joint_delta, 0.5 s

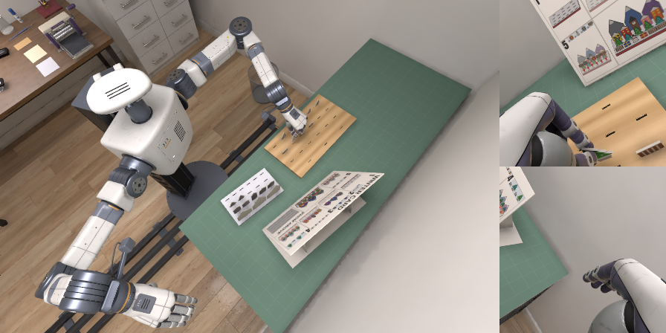R joints 12 96 34 102 98 -98 16, 402 -478 1164, 0 0 -100, 100 0 0, 96, tips 15 -12 123, 21 106 124, 4 106 125, -13 107 122, -28 104 102. L joints 106 63 -109 114 67 -47 42, 566 234 902, 9 -4 -100, -93 34 -10, 0, tips 15 -37 125, 17 -50 125, 6 -44 65, -10 -41 58, -21 -41 52. Torso joints 586. Base. Camera 629 -346 1877, -19 35 -92, 94 32 -8

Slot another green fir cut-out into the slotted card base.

R500500500500500500500500 L508378522582436403699500t502491497i500504498m500499498r499499499l500500500 B500500500
